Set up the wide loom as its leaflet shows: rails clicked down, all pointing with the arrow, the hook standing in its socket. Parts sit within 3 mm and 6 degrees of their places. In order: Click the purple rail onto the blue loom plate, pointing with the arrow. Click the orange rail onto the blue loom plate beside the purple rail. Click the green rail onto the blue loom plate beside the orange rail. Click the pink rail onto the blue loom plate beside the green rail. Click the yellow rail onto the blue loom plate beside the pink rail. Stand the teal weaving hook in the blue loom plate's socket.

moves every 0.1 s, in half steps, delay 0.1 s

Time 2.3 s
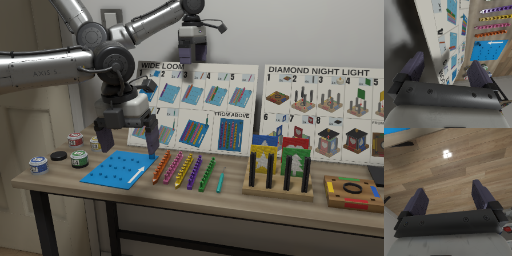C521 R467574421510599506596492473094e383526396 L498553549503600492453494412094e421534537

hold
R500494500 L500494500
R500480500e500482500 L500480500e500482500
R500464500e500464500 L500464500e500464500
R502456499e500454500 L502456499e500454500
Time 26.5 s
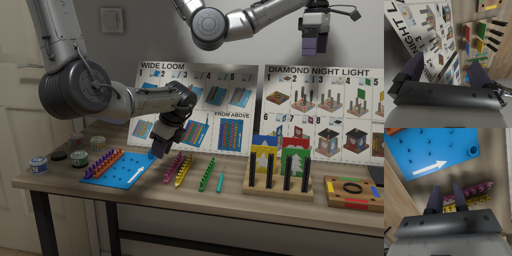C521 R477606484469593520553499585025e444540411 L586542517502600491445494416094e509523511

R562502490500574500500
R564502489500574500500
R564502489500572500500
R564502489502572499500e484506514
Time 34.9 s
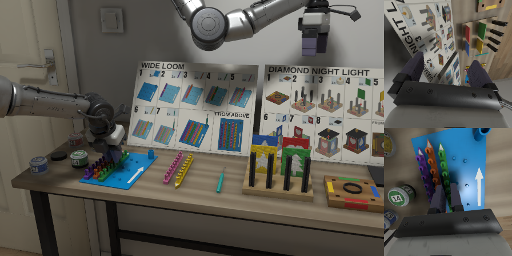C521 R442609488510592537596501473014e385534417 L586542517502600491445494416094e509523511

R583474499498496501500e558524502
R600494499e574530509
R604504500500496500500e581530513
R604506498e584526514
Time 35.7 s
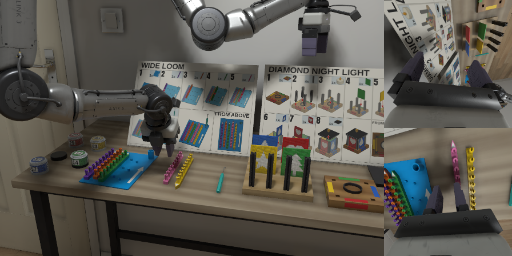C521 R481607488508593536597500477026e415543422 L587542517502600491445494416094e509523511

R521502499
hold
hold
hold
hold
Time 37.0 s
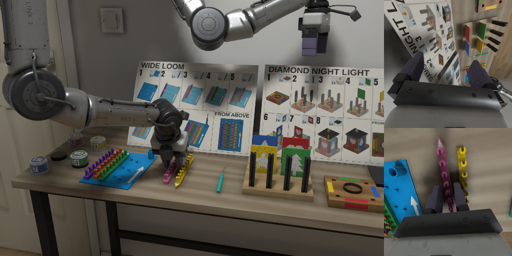C521 R483617487508593535598500478026e419544425 L586542517502600491445494416094e509523511

hold
R500498500500500500473
hold
hold
hold
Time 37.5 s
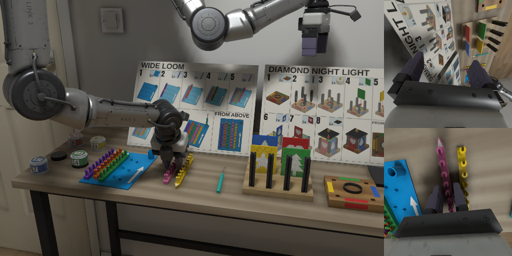C521 R484617487508593535598500478016e419544425 L586542517502600491445494416094e509523511

hold
hold
hold
hold
R500478500e498498490
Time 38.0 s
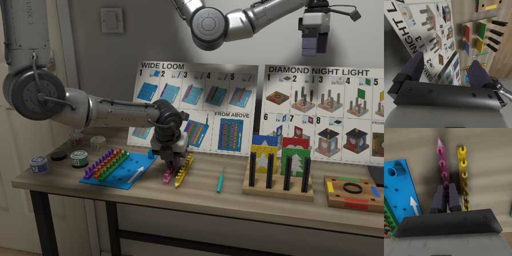C521 R484617487508593535598500478009e419544425 L586542517502600491445494416094e509523511

R496456500e490498484
R481442501e472496482
R458440503500502500500e456494484
R429460505e437490485
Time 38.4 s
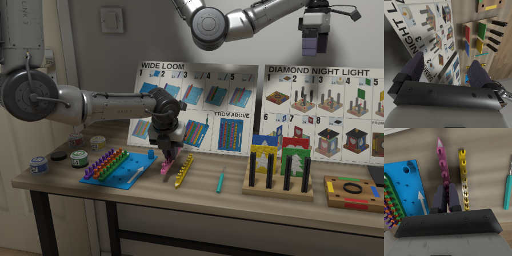C521 R479606487508593535597500477009e414543421 L587542517502600491445494416094e509523512

R408486504500504500500e423484488
R398500506501504502500e416480491
R398500506501506502500e418476492
R404502505e424474492
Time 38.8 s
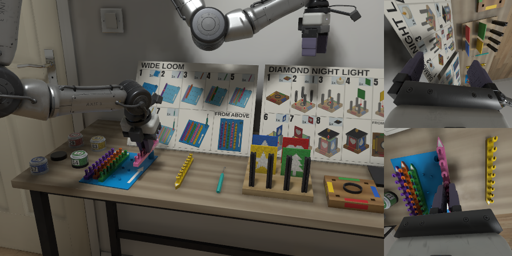C521 R459604488509593535597500474009e397539419 L586542517502600491445494416094e509523512

R412506505500504500500e436474494
R443516502
R475524501
R494518500
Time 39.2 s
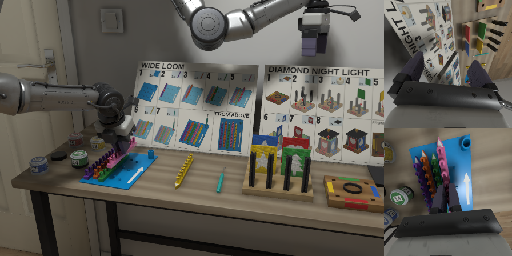C521 R446607489510593535596500472009e388535418 L586542517502600491445494416094e509523512

hold
hold
hold
R500512500499500498500
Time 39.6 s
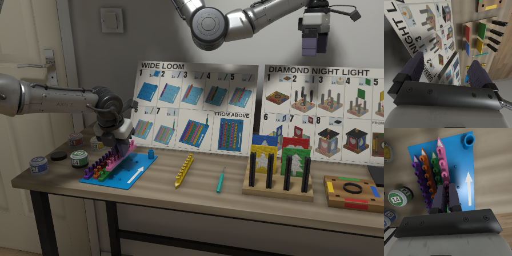C521 R446608489510593535596500473009e388535418 L586542517502600491445494416094e509523511

R500524500
R500528500
R502524499
R500520500
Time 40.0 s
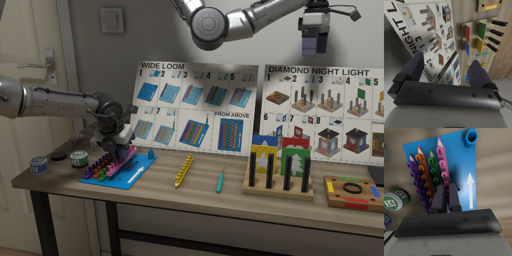C521 R446613489510593535596500472009e389536420 L586542517502600491445494416094e509523511

R500514500
R500512500
R499512498
R497512499
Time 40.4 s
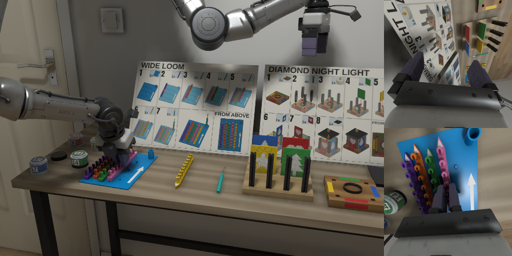C521 R446616489511593535596499472009e389536421 L586542517502600491445494416094e509523511

R497514497
R496518495
R495524493
hold
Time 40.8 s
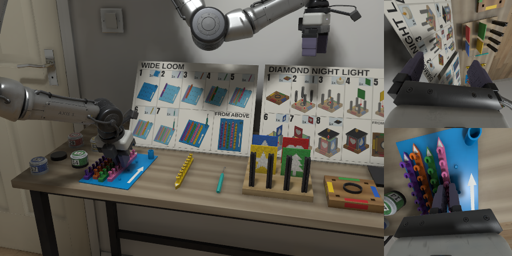C521 R446616489511593536596499472009e389536420 L586542517502600491445494416094e509523512

hold
R497512497498500501510e508504497
R499502498498500501505
R499500498
hold
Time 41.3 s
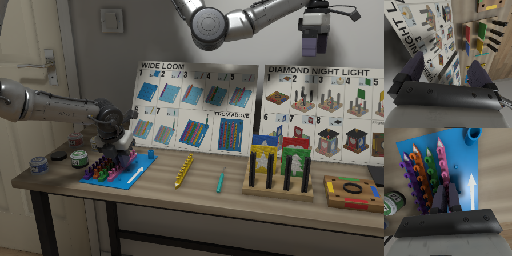C521 R446616489511593535596499472009e390537420 L586542517502600491445494416094e509523511

hold
hold
hold
hold
hold
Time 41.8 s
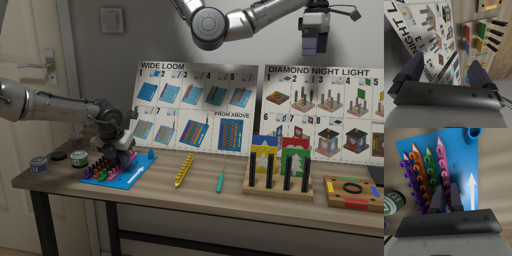C521 R446616489511593535596499472014e390537420 L586542517502600491445494416094e509523511

R501476502
R506452500500500500512
R531448497
R564458494500498500500e538514493
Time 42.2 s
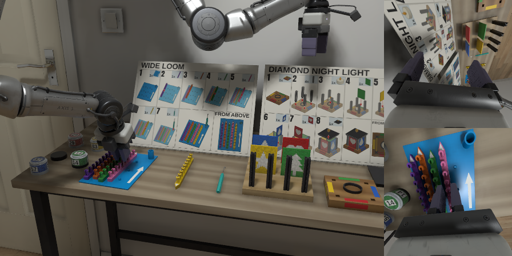C521 R448608488511593535596499472014e389536419 L586542517502600491445494416094e509523512

R591478492500496500500e566524495
R603496490500496500500e582526502
R607506489500496500500e586524507
R607506490500496500500e588520508
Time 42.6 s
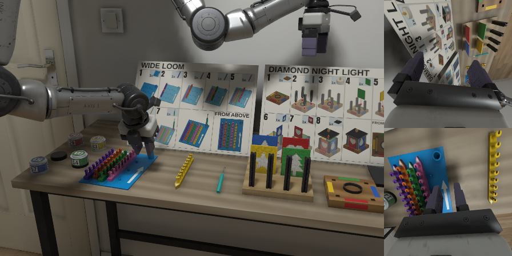C521 R469606487510593535597499475026e405541419 L586542517502600491445494416094e509523511

R603506490501496502500e586516509
R595504491e580510509
R574502492500498500500e562506507
R549502495
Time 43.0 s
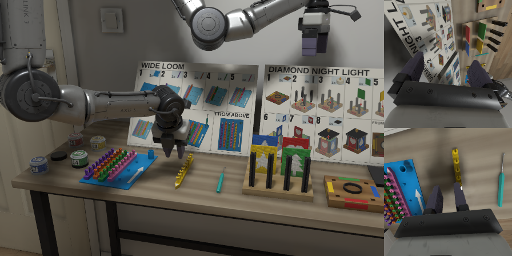C521 R489607485508593536597500477026e421543421 L587542517502600491445494416094e509523511

R523502498
hold
R499500498
hold
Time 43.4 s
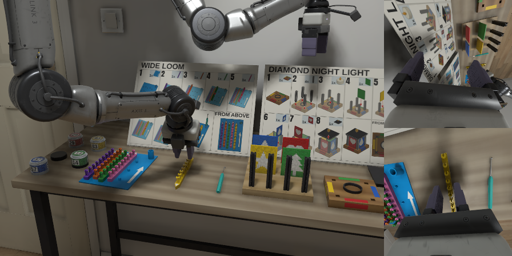C521 R492607484508593536597500478026e424544421 L586542517502600491445494416094e509523511

R500502500
R499516498
R499530498500498500500
R499534498
R500532500
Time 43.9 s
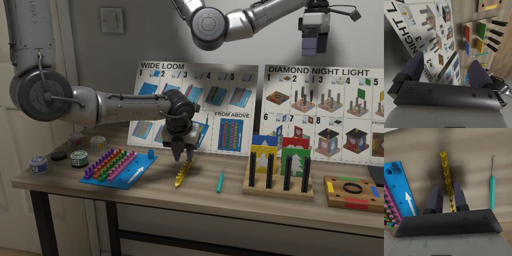C521 R492611484508593536598500478026e425544422 L586542517502600491445494416094e509523511

R500528500
R500524500
hold
R500504500
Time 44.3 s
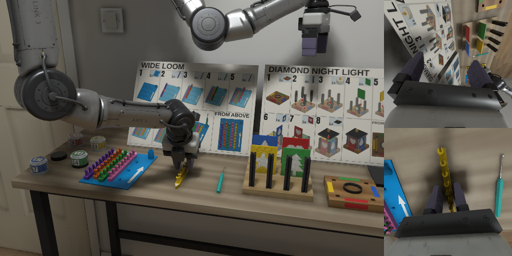C521 R492617484508593536598500478026e426544424 L586542517502600491445494416094e509523511

hold
R500500500500500500473
hold
hold
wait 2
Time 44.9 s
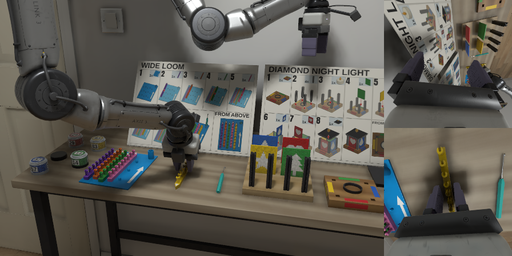C521 R492617484508593536598500478017e426544424 L586542517502600491445494416094e509523511

hold
hold
hold
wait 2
R500476500
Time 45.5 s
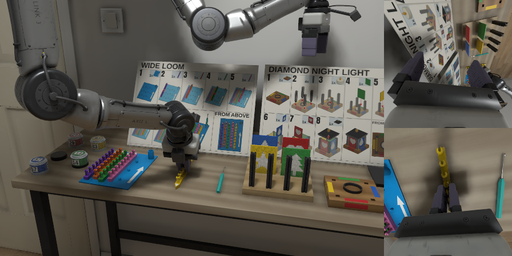C521 R492617484508593536598500478009e426544424 L586542517502600491445494416094e509523511

R498452501500498500500e495498481
R492440501500484500500
R484444502500466500500
R473464501500446500500
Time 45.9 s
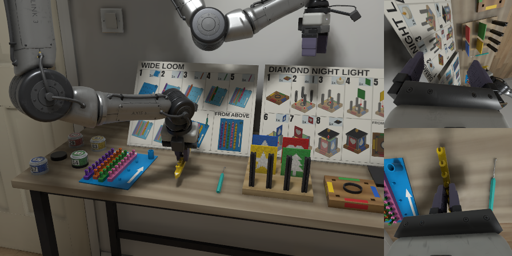C521 R490606484504593536600500491009e426543418 L586542517502600491445494416094e509523511

R463486503501432502500
R460498502501426502500
R461500504500424500500
R460500502500424500500e548490480
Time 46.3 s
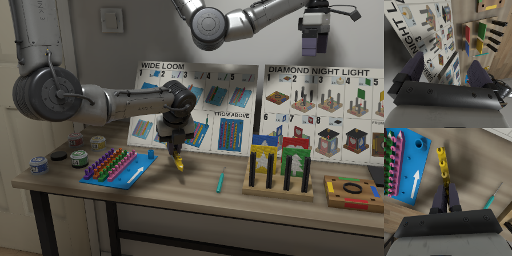C521 R482604485485593533590500543009e433542412 L587542517502600491445494416094e509523512

R461500499500424500500
R463500497500424500500
R462500501501424502500
R462500501499424503500
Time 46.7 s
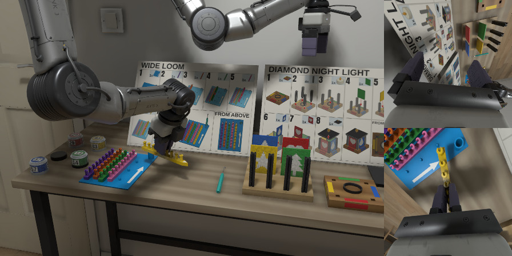C521 R473604485469593520553499585009e443540410 L586542517502600491445494416094e509523511

R465500498498424501500
R465500498500424500500e543492508
R465498498500424500500
R465498498500424500500
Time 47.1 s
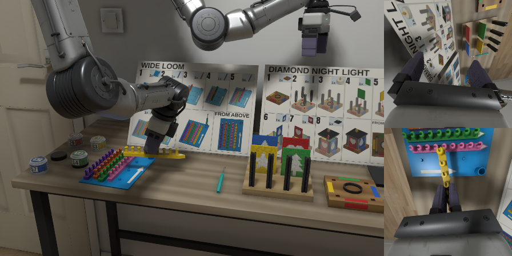C521 R465604484464593499498500600009e451538412 L586542517502600491445494416094e509523511

R466500500501424502500
R468500499501424502500
R470500498500424500500
R468498499500424500500e534490524
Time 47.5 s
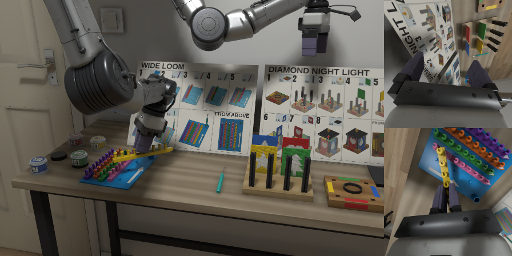C521 R458604484470593480445500583009e458537416 L587542517502600491445494416094e509523511

R468500499500424500500e535490526
R470502500500424500500
R471504502500428500500
R479514501500448500500
